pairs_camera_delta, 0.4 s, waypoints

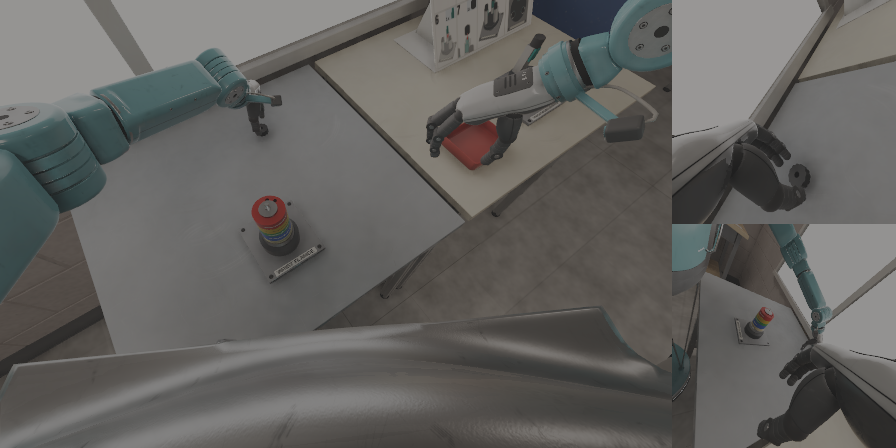R 196 -111 449, 0 45 89, -96 -24 12, 63, tips 15 8 124, 22 85 125, 4 85 125. L -189 -248 702, 0 45 89, 10 89 -45, 41, tips 15 -19 125, 21 -75 125, 4 -75 125. Base. Camera 1357, 0 -44 -90

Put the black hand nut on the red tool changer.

R: position x=+0 y=+0 z=+0 grip=+1 thumb thumb_x=+0 thumb_y=+0 thumb_z=+0 index index_x=+0 index_y=-1 index_z=+0 middle middle_x=+0 middle_y=+0 middle_z=+0 | L: position x=+0 y=+9 z=+19 rotation rx=+0.1 ry=+0.3 rz=+0.4 grip=-10 thumb thumb_x=+0 thumb_y=-6 thumb_z=+0 index index_x=+0 index_y=+4 index_z=+0 middle middle_x=+0 middle_y=+6 middle_z=+0 | base forward=+0 left=+0 turn_left=+0.0
